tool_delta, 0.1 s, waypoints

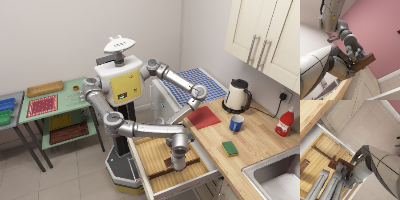R 83 959 688, -28 68 67, 26 73 -63, 21, tips 15 24 122, 17 75 123, 7 48 68, -11 46 60. L 107 951 711, 37 63 -68, -28 78 56, 6, tips 16 -37 135, 26 -59 136, 7 -59 136, -11 -43 71. Base. Camera 1955, -3 61 79, 100 6 0

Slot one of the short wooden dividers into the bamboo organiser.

R501500500500499500485t500501500i500499500m500500500r500499501 L499500499500500500494t502487496i499506498m499503497r500500497 B500500499
